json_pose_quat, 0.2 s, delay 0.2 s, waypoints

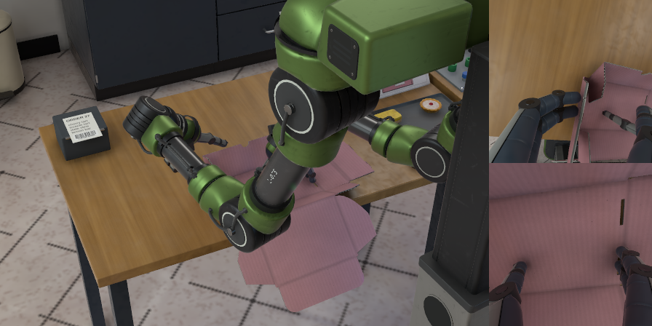R 548 -16 816, 0 0 -100, -8 -100 0, 126, tips 0 -76 145, 12 74 146, -12 74 146. L 619 203 911, 22 -17 -96, 4 -98 19, 77, tips 0 99 130, 12 5 134, -12 5 136. Base. Camera -667 764 2009, 69 -38 -62, -49 -87 -1
{"right": {"position": [0.548, -0.016, 0.816], "rotation": [0.002, 0.999, -0.040, 0.001], "gripper": 0.126, "thumb": [0.000, -0.076, 0.145], "index": [0.012, 0.074, 0.146], "middle": [-0.012, 0.074, 0.146]}, "left": {"position": [0.619, 0.203, 0.911], "rotation": [0.091, 0.989, 0.031, 0.109], "gripper": 0.077, "thumb": [0.000, 0.099, 0.130], "index": [0.012, 0.005, 0.134], "middle": [-0.012, 0.005, 0.136]}, "base": [0.000, 0.000, 0.000]}

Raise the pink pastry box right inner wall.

{"right": {"position": [0.548, -0.016, 0.803], "rotation": [-0.001, 0.999, -0.043, 0.003], "gripper": 0.118, "index": [0.012, 0.069, 0.148], "middle": [-0.012, 0.070, 0.149]}, "left": {"position": [0.612, 0.127, 0.929], "rotation": [0.064, 0.992, 0.030, 0.106], "gripper": 0.076, "index": [0.012, 0.005, 0.136], "middle": [-0.012, 0.008, 0.134]}}
